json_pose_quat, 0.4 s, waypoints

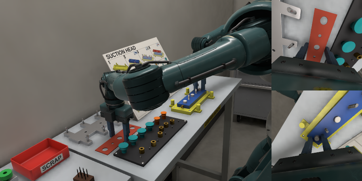R 354 -163 43, 0 1 -100, 55 83 0, 30. L 458 321 12, 0 0 -100, -100 -2 0, 55. Base. Camera -67 893 468, 57 -75 -35, -81 -58 -8
{"right": {"position": [0.354, -0.163, 0.043], "rotation": [0.002, -0.290, -0.957, -0.002], "gripper": 0.030}, "left": {"position": [0.458, 0.321, 0.012], "rotation": [0.001, 0.715, -0.700, 0.001], "gripper": 0.055}, "base": [0.000, 0.000, 0.000]}

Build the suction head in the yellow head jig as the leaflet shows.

{"right": {"position": [0.355, -0.188, 0.076]}, "left": {"position": [0.456, 0.312, 0.071], "rotation": [0.003, 0.714, -0.700, 0.000], "gripper": 0.043}}
